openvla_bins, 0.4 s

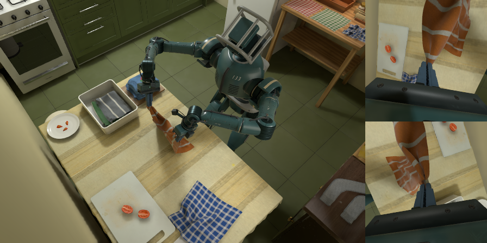R -179 -95 1440, -3 88 48, -82 25 -51, 3. L -20 86 1316, -35 56 75, 74 -33 59, 3. Base. Camera 2180, 1 -58 -82

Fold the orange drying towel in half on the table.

130 123 69 115 115 140 7 136 120 71 115 106 129 8 128 128 128
